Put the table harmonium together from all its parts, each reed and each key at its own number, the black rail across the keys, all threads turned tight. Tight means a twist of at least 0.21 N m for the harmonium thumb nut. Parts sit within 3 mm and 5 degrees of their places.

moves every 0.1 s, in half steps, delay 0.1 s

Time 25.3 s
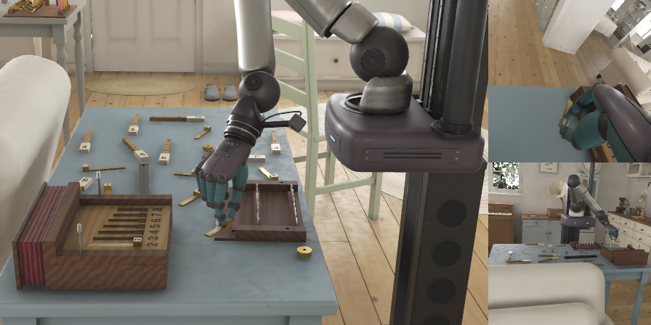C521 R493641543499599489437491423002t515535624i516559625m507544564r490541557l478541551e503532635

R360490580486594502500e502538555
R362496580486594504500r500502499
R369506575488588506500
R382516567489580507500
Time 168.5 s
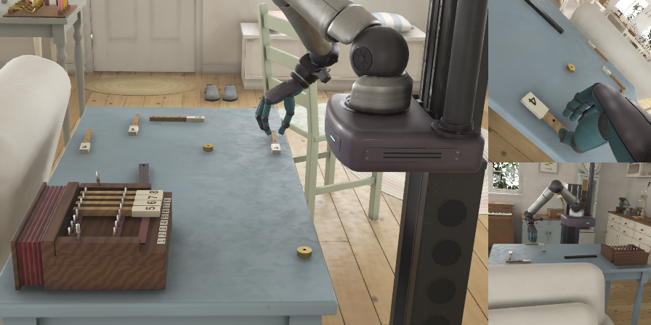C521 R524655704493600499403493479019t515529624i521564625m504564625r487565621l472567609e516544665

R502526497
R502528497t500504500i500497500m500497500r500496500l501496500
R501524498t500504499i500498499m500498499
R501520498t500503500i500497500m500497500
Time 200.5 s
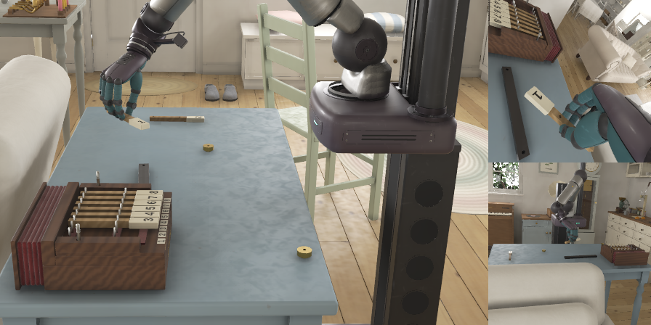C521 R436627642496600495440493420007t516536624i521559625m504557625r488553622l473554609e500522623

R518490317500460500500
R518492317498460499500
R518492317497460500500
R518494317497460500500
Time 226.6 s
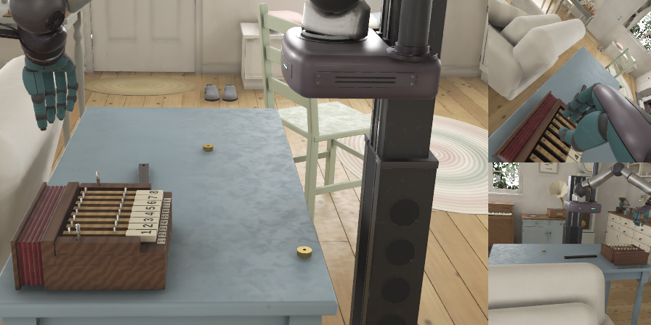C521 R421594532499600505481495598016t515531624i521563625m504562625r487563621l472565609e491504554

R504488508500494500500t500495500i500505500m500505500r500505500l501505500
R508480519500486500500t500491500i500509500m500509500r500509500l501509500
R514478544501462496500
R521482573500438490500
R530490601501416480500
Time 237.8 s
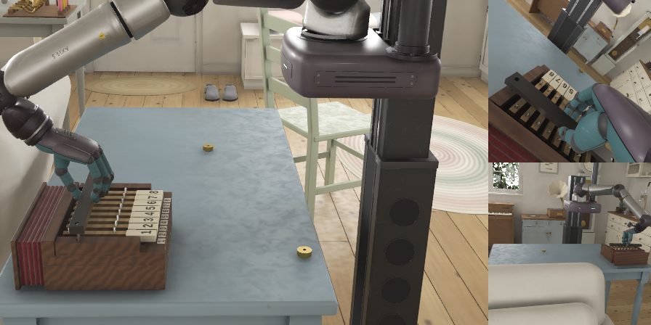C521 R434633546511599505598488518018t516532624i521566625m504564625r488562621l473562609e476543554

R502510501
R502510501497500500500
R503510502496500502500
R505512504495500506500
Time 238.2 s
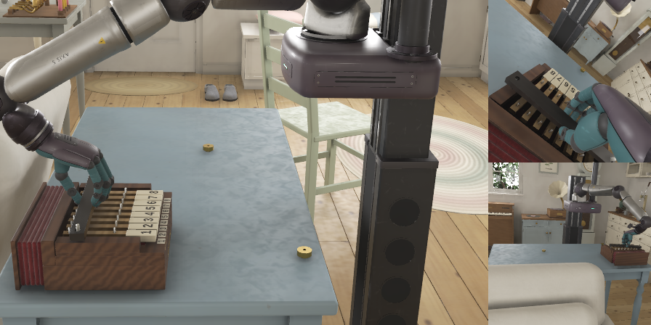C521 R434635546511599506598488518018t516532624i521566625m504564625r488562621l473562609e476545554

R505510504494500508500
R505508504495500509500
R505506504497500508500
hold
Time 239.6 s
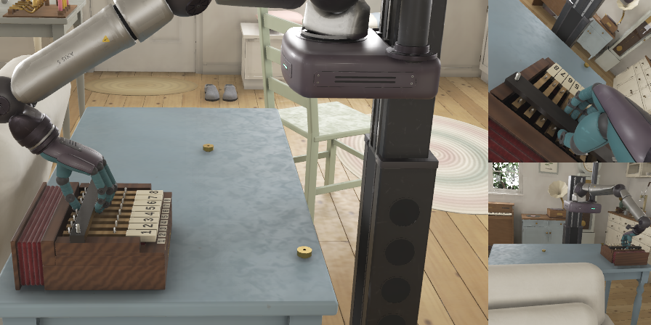C521 R434638546506600503598494518029t516526624i521571625m504569625r487567621l473569609e478543552

Ri500498500
R503496502
hold
R503488502
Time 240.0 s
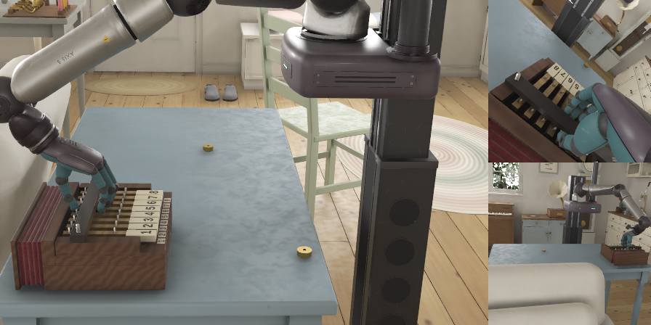C521 R434638546506600503598494518031t515524624i521570625m504570625r487570621l473572609e478542552

R502478501
R502468501
R502462501
R503466502
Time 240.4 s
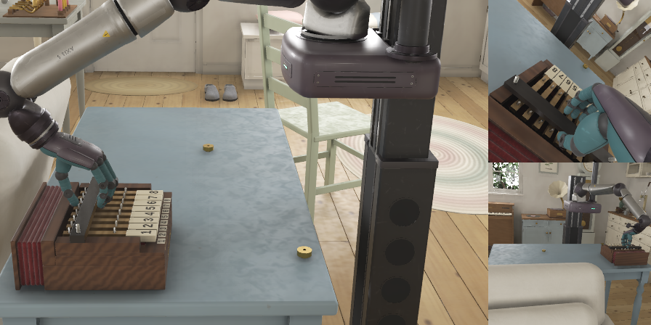C521 R434635546506600503598494518031t515524624i521569625m504570625r487570621l473572609e478541552

R503476502
hold
hold
hold
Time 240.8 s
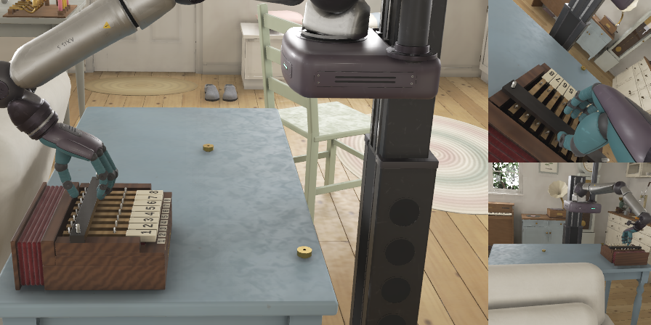C521 R434631546506600502598494518031t515524624i521569625m504570625r487570621l473572609e479538552

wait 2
Ri500501500
Rt500496501i500506501m500502500r500499500
Rt500485502i501516502m500511502r501489495l501495499
Rt500473501i502528501m501524502r502474477l505478490
Rt500470498i502528498m502530500r502472457l507469472
Rt500478497m502525498r503484453l504475459
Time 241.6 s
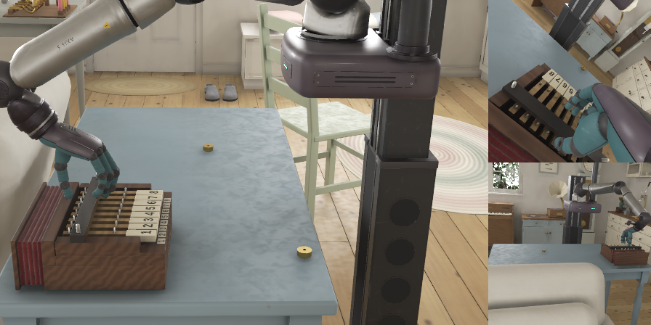C521 R434631546506600503598494518059t515510626i522587628m504582627r487556614l474564607e479537552

Ri501508498r501496470l503490463
Rr500500491l501498482
Rr500500498
R503496502t500505501i500494501m500494500r500500498l500501497
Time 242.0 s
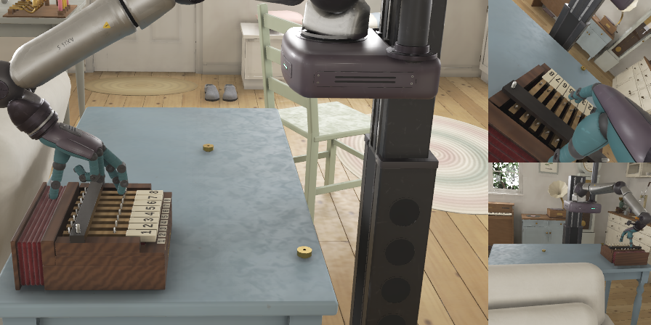C521 R434631546506600503598494518096t515488623i524604625m506606625r490540568l479539563e479537552

R510490503t500512501i500485501m500488500l500501497
R520482503497498500500t500515501m500488500
R550482504499492502500t500513500i500490499m500488500
R583482505499488502500t500512500i500489500m500488500
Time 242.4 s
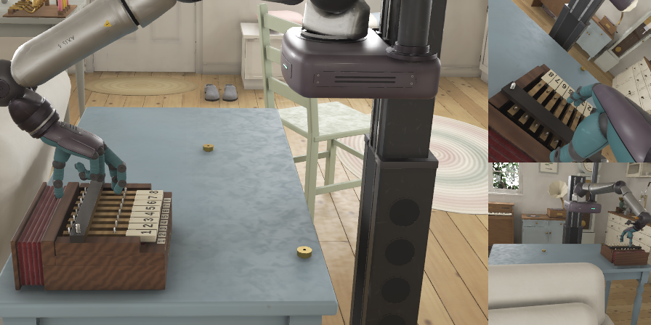C521 R435630546506600502598494518080t515499624i524592626m506596625r490540567l479539560e479536551

R619488505499484502500t500513500i500488500m500488500
R640490507499482502500t500513500i500488500m500488500
R655496508499480502500t500511500i500489500m500488500
R662498509499478502500t500508500i500495500m500493500
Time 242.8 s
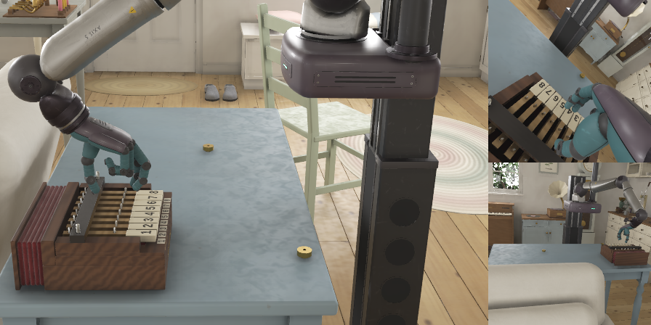C521 R449628546505600502597495525050t515514624i524578625m506581625r490540566l479539560e490525544

R663502510500478503500t500502500i500496500m500495500
R665504508500476503500t500502500m500497500
R665508508499478502500t501504499i500496499m500496499r500500499l500500499
R665512508499478502500t500502500i500499500m500499500
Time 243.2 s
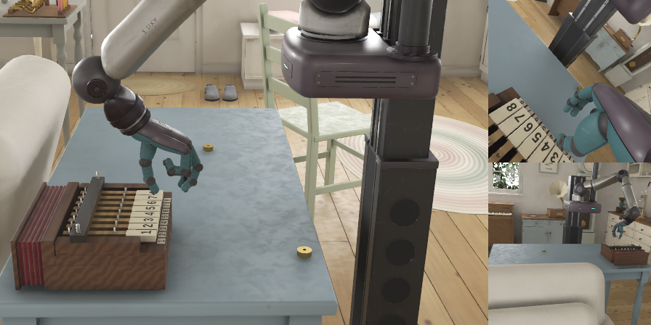C521 R473629547503600502593497536036t515521624i524572625m506573625r490540566l479539560e507514537

R663518510499478502500t501506499i500497499m500497499
R662524512499478502500t500499500i500502500m500501500
R661532510499478502500
R656542509499478502500i500502501r500500501
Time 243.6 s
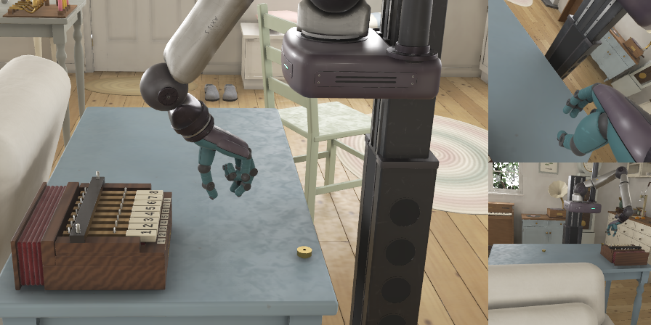C521 R498631548501600501588498547029t516525624i524569625m506570625r490540566l479539559e522507533

R647556508499480502500
R635570508499482502500
R612584507499484502500
R586590507
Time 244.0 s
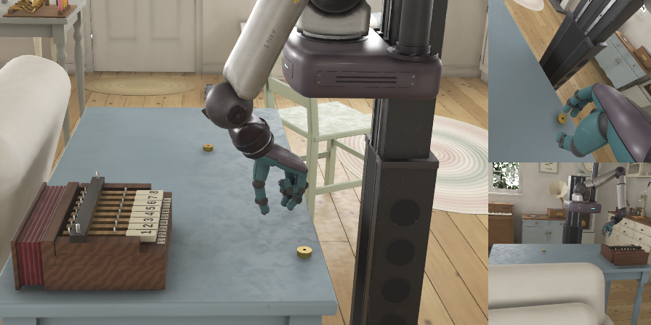C521 R520639549500600501583500556034t515523624i524571626m506572625r490540566l479539559e534507530

R555582505497492500500
R530566504
R512540502498498499500
hold
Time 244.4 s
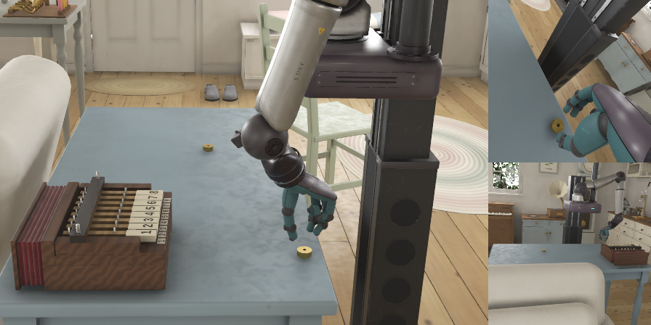C521 R531652549499600500580500561034t515522624i524571626m506572625r490540566l479539559e538517526

R502508501
R502502501
hold
hold
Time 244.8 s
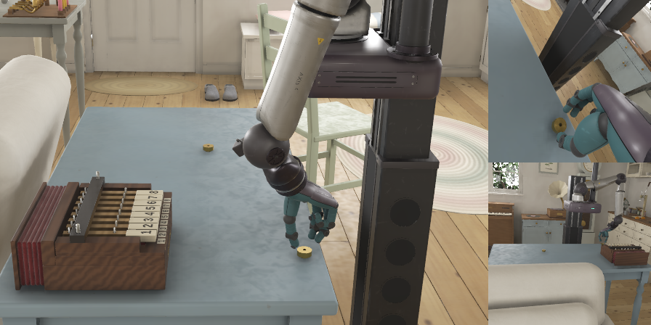C521 R532655549500600500579500561034t515522624i524571626m506572625r490540566l479539559e537519525

R499506502
R499516502
R499524502
R500528500t500504501i500494500m500496501
R500524503
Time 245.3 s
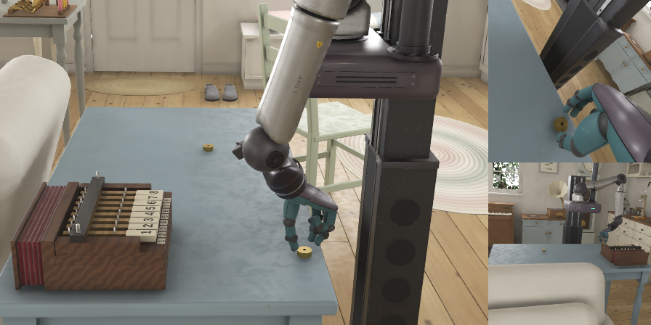C521 R532656549500600500579500561034t515522624i524571626m506572625r490540566l479539559e537521525

R502520501t500504500m500496500
Rt500503499i500498499
R500508503t500508498i500495499m500496499r500501498l500500499
Rt501512497i499493498m500494498r500500497l501500497
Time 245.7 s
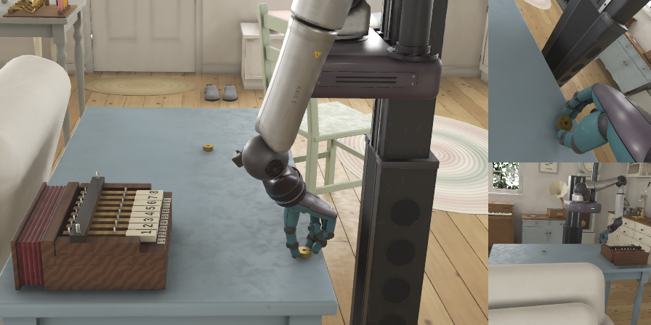C521 R532660549500600500579500561025t515527624i524565625m506567625r490540566l479539559e536524524

R500500503t500507499i499496499m500497499
R502488501t501507499i499496499m500498499r500500497
R499468502t501509498m500497499r500500497l500500498
R492434504500502500500t501511498i499495499m500496499l500500498
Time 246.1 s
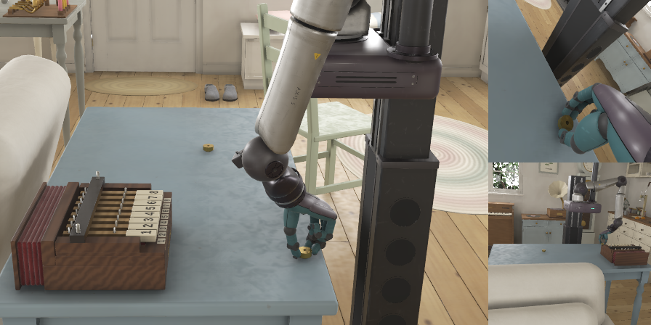C521 R532660549500600500579500561021t515529624i524564625m506565625r490540563l479539556e536524524

R479404507500504500500t501510497r500500497l500500498
R450382514500510500500t501511497i499492498m500494498r500500497l500501498
R421378522500514500500t501513497i499491498m500493498l500501498
R388390531500520500500t502514496i499490497m500493497r500501498l500501498
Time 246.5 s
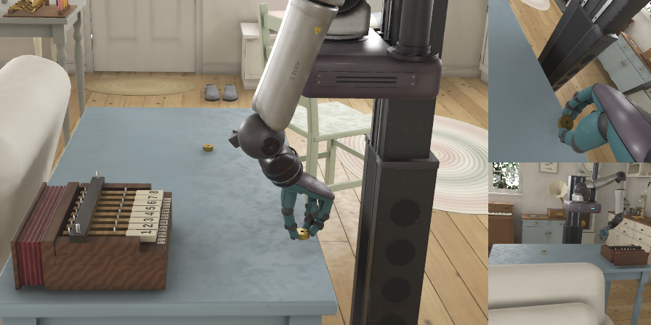C521 R530651550500600500580500560020t515530624i524565625m506566625r491540560l479539554e537514527

R366408537500524500500t502516495m500493497l500501498
R351428542500526500500r499501498
R343444543500528500500r499501499l500501499
R339458545502528501500
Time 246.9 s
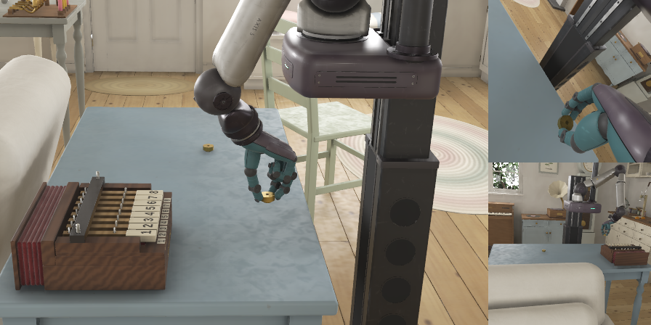C521 R511633554500600499587500550019t515530624i524563625m506565625r490541557l478541551e528503534

R334468544502530501500
R333476546502530501500r500502499
R333482546500530500500
R333486546500530500500
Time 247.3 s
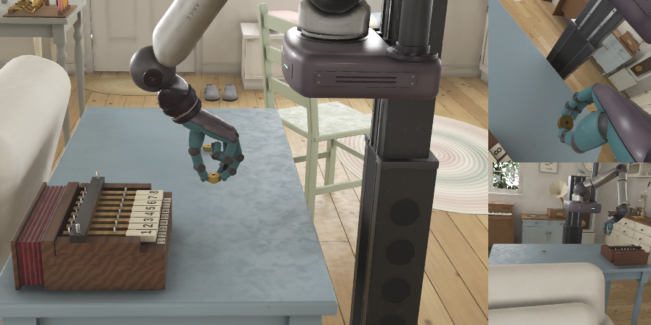C521 R489628560500600500593500538019t515530624i524563625m506565625r490541557l478542551e512505539

R332492548499530502500
R333496546499530502500
R335498547500528503500
R344502545500528500500
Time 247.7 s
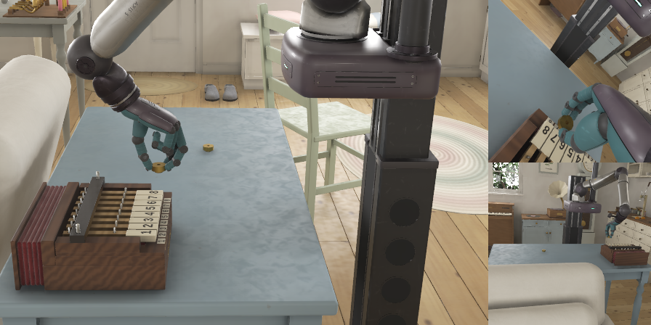C521 R460626567500600500598500521019t515530624i524563625m506565625r490543556l478542551e494512546

R360504542500524500500
R394512531499520502500t502514496i498492498m499494498
R433516520t502516495
R466514511i498491497
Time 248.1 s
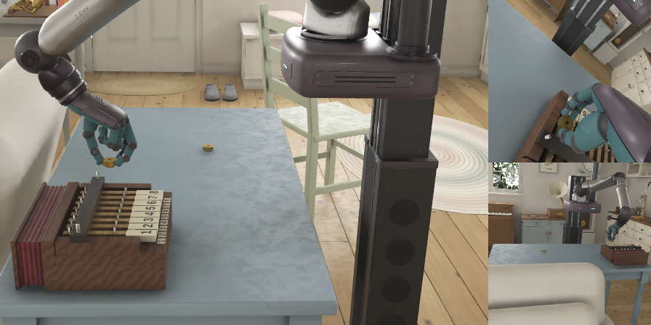C521 R437627573501600500600499507019t515530624i524563625m506565625r490543556l478542551e479523556

Rt502510497i499493498m500496498
hold
hold
Rt501511497m500496499
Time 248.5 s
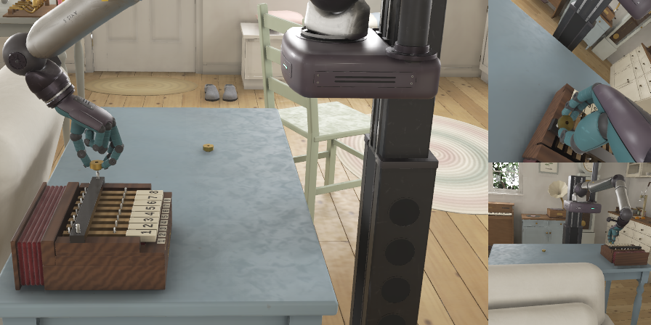C521 R433628574500600500600500505020t516529624i524564625m506565624r490543556l478542551e476526558

R503500502
hold
R503502502
R502504501503500500500
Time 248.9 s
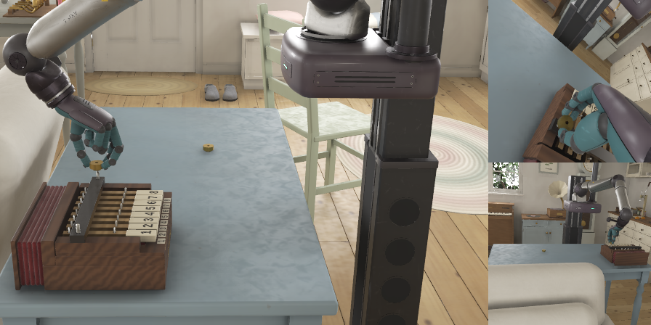C521 R433629574500600500600500505020t516529624i524564625m506565625r490543556l478542551e476526558

R502506501
R502506501
R502506501
R502504501
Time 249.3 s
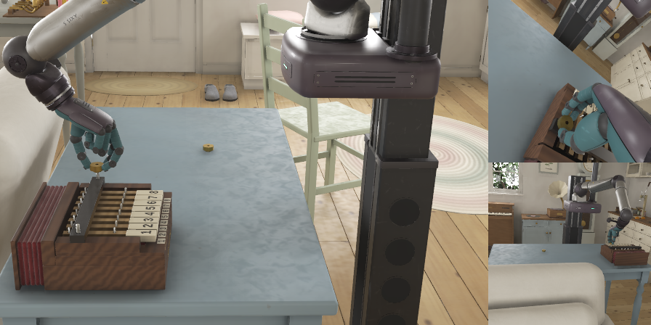C521 R433630574500600501600500505020t516529624i524564625m506565625r490543556l478542551e476527558

R502506501
R502508501
R502510501t500511498
R502510501
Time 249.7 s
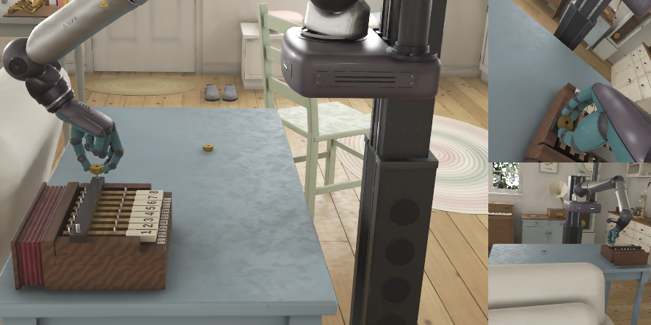C521 R433631574500600501600500505020t516529624i524564625m506565625r490543556l478542551e476528558

R502510501
R503508502
hold
R502502501t500511496
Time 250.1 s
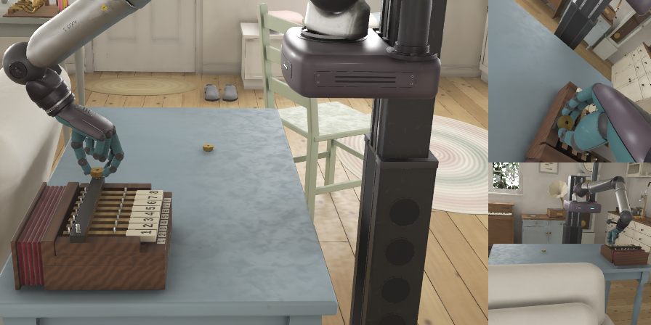C521 R433633574500600501600500505020t515530625i524564626m506565625r490543556l478542551e475529558

Rt500513496i498491497m501494498
Rt500514495
Rt501515496i498490497m500493498
hold
R502498501
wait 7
R502498501500504500500
R502500501499524502500
R502502501499550502500
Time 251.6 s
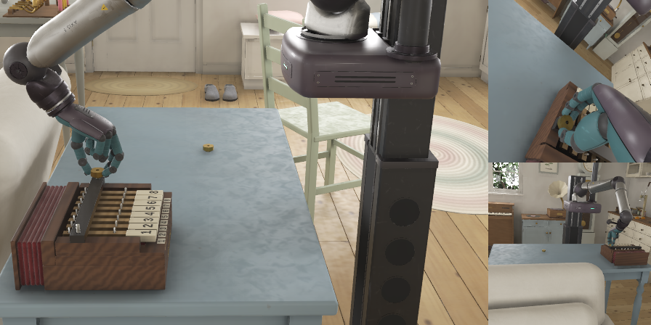C521 R433633574500600501600500505019t515530624i524564625m506565625r490543556l478542551e475529558

R502502501499586502500
R502502501499618502500
R502502501497640500500
R502502501497652500500
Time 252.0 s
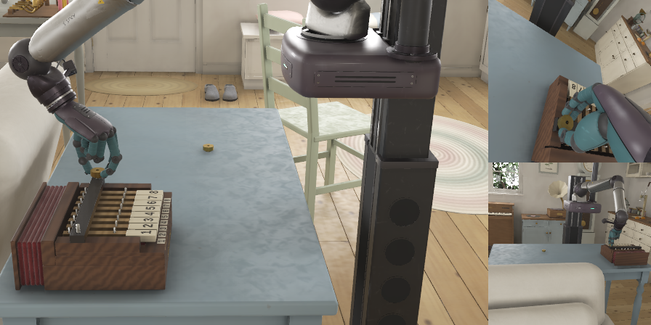C521 R433633575499600501595501470019t515530624i524564625m506565625r490543556l478542551e473527562

R502502501497656500500
R502502501498658499500
R502502501500660500500
R502502501500660500500
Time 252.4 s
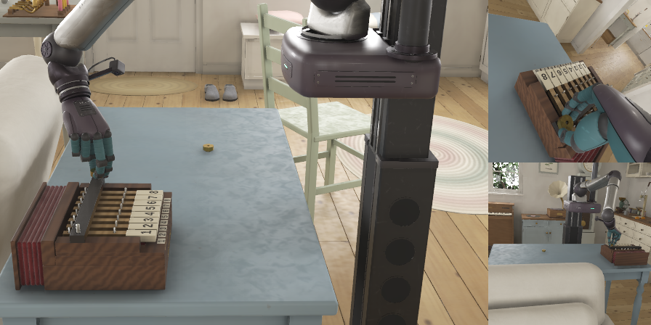C521 R433633574500600500546501411019t515529624i524563625m506564625r490543556l478542551e472519568

R502502501500660500500
R502502501499658502500e541440484
R500502503499658502500t500516495i499492498m500496498
R502502504500658500500e560462443
